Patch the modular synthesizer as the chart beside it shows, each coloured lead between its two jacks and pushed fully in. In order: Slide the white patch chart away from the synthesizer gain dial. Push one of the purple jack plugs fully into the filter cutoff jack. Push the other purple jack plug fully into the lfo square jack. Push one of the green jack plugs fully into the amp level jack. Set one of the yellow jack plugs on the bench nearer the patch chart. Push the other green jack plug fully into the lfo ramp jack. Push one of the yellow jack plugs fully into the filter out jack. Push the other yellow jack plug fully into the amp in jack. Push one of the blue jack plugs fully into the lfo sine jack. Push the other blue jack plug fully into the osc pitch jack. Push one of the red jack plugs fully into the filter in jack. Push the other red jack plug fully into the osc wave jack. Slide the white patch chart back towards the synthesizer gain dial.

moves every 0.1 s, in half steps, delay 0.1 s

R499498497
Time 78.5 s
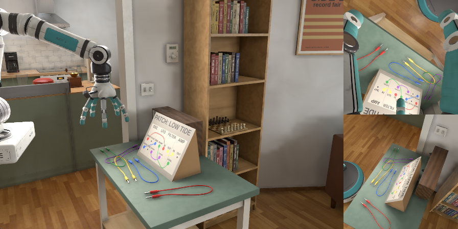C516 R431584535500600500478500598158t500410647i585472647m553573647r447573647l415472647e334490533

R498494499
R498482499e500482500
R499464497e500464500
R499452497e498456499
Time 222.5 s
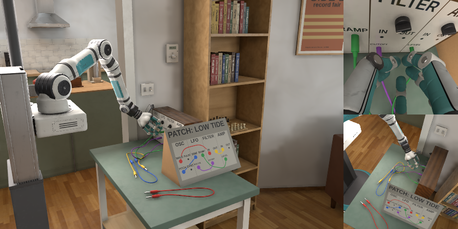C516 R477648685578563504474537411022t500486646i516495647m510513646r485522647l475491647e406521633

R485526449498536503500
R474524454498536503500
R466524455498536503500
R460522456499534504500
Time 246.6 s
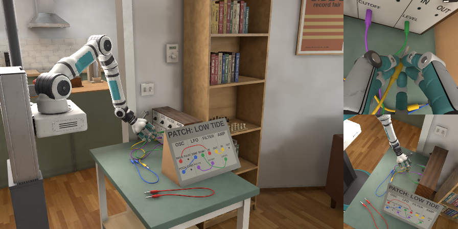C516 R470654671571569512492525404017t500484646i515495647m509513647r492515647l484493647e407516630

R547502524500464500500r496478491
R545502523497466500500
R539500518497470500500
R532498514500476500500r495477490l511520489
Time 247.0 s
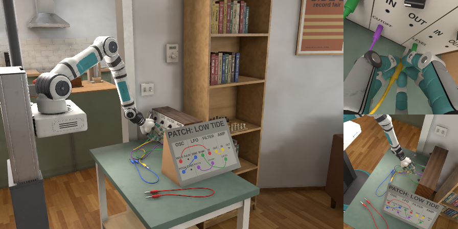C516 R480655677565570529518523404017t500484646i515495647m509513647r492515647l484493647e416517626

R521500508500482500500
R515498506498486499500
R508498503r495476490l512521489
hold
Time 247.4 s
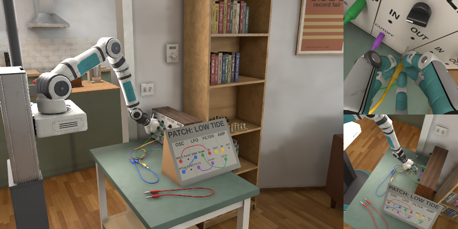C516 R485655680562570536530522407017t500484646i515495647m509513647r491515647l484493647e420519623

Rr495476489
Rl512522488
Rr495475489
R507496500500500503500r494475489
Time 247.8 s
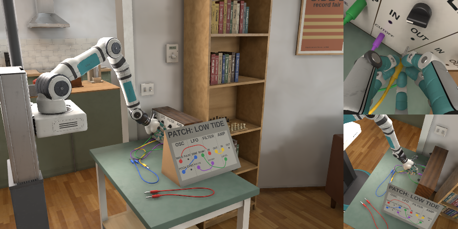C516 R485655680562570536530522407017t500484646i515495647m509513647r492515647l484493647e420519623

R514494505l512523488
R515494506r494474489
R514496505r494474488
R512496504l513523487
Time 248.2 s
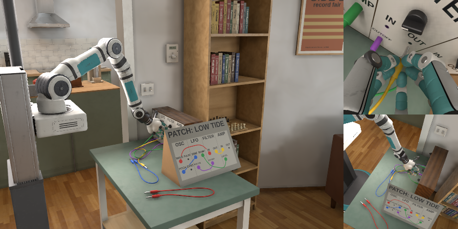C516 R487655681561571536529522407017t500484646i515495647m509513647r491515647l484493647e421519623

R511496505l513524487
R509496504r494473488
R508496503
R506496502r494473487
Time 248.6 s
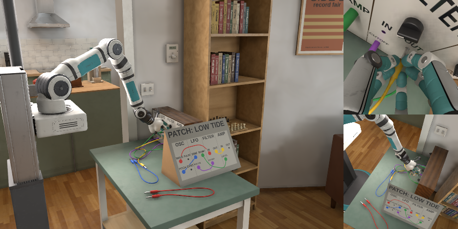C516 R490655683561571536529522407017t500484646i515495647m509513647r491515647l484493647e422520623

Rl513525486
Rr493472487
Rl514525486
Rl514526486
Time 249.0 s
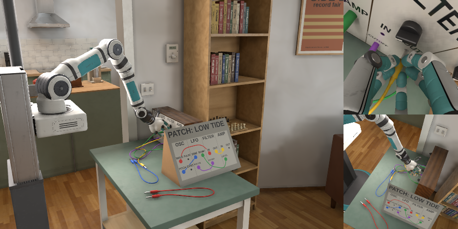C516 R490655683561571536529522407017t500484646i515495647m509513647r491515647l484493647e422520623

R502496497503500492500r493472486
R506496499510500483500r493471486l514526485
R506498502514500478500
R509496504514502478500l515527484
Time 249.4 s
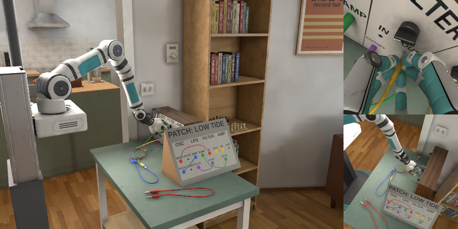C516 R491654684567562540532524408017t500484646i515495647m509513647r490514647l483493648e422523624

R512494507509502484500l516527484
R515496506r495471485l517527483
R517494507r496470485
R520492510l518527482
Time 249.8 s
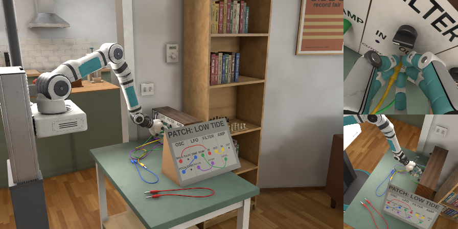C516 R493654684571557541533526409018t500484646i515495647m509513647r489515647l482494648e423526625

R522494511r497469484
R522496511r498468484l519526482
R517496507l520526481
R515494506r498468483
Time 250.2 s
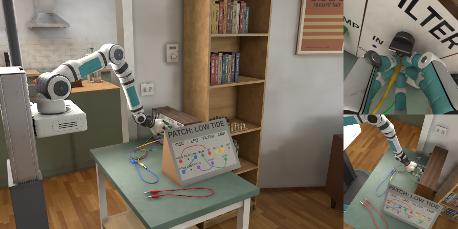C516 R495654686571557541532525409018t500484646i515495647m509513647r489515648l482494647e423527625

Rr499467483l520527481
Rl521527481
Rr500467482
Rl522527480
Rr501466481
R504498501i501499501
R496500495l523527479
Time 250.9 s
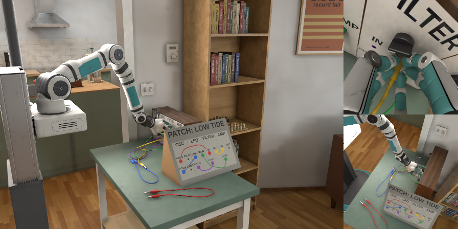C516 R495654686571557541532526409018t500484646i515495646m509513647r489515648l482494647e424527625

R490502493i501500500r501465480
R489500492r501466480
Rr500466480l521528479
R493498492r499466480
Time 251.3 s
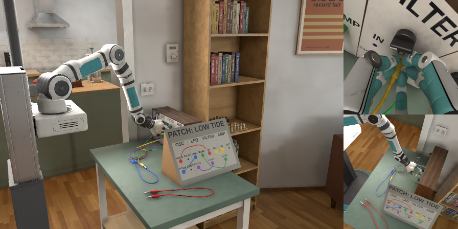C516 R495655686572556542533526409016t500484646i516495646m509513647r492514647l485493647e423527625

Rl520529478
Rr498466480
Rt500502500r497480490l510519489
Rr496505500l494498500
hold
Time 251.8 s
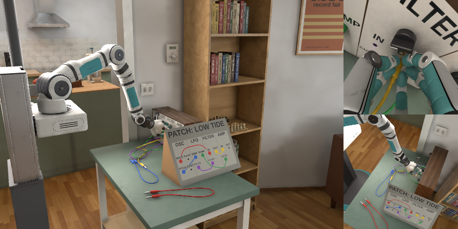C516 R494655685572556542533526409016t500485646i516495646m509513647r492514647l485493647e423527625

Rr496505500l494498500
Rr495504500l494499500
Rr495504499l494499499
Rr496504500l495499500
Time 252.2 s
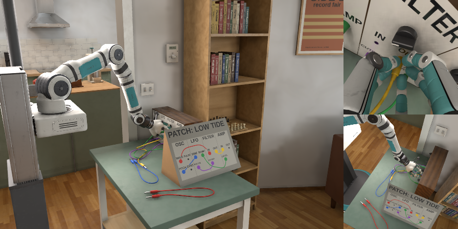C516 R493655685572556542533526409020t500486646i516495646m509513647r488520646l479491646e423527625

Rr498502501l497500501
Rl499501501
hold
Rr500499500
Rl500501500
hold
R496496495
R483480485500506507500
